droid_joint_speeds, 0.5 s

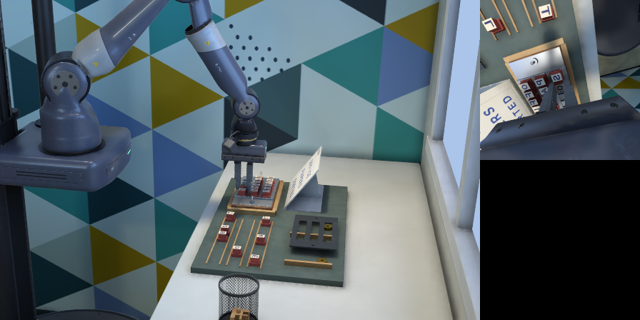R joints -17 56 93 2 31 106, 473 132 65, -1 1 -100, -100 0 1, 16. Torso joints 531. Base. Camera 736 -1555 785, -15 92 -36, 99 17 2

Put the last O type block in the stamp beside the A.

[0.00, 0.01, 0.00, 0.00, -0.01, 0.00, 0.90, 0.000, 0.000, 0.000, 0.000]
